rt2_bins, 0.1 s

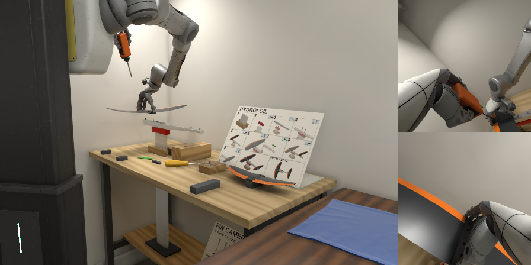R 776 -29 220, 3 2 -100, 64 76 3, 104, tips 8 -16 130, 25 115 133, 7 115 135, -11 113 131. L 635 30 551, 39 -9 -92, -82 42 -39, 36, tips 14 -24 134, 26 -76 135, 7 -77 136, -11 -67 131. Base. Camera -829 -554 391, 97 14 -17, 15 -99 0

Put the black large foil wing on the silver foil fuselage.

0 131 126 123 129 127 124 9 128 128 128 128 128 128 128 128 128 128 128 128 128 128 128 128 128 128 204 128 128 128 128 128 128 128 128 128 128 128 128 128 128 128
